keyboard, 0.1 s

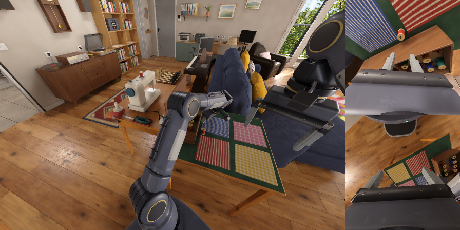R 274 248 212, 0 100 0, -72 0 69, 110. L 226 540 581, -20 94 28, -82 -1 -57, 42. Base. Head 44 40. Camera 685, 0 65 76, 100 0 0

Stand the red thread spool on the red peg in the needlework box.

L> d2 f20
